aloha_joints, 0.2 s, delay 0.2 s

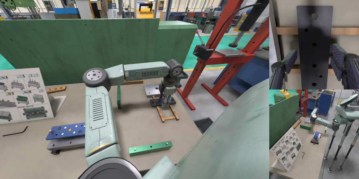R joints 10 103 86 105 77 91 1, 442 -435 36, 0 0 -100, -90 44 0, 68. Torso joints 618. Base. Camera 224 -48 504, 61 -42 -67, -57 -82 0
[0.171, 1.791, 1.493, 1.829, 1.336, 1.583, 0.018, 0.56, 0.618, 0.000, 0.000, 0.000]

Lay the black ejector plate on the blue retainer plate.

[0.171, 1.791, 1.493, 1.829, 1.335, 1.583, 0.018, 0.14, 0.618, 0.000, 0.000, 0.000]
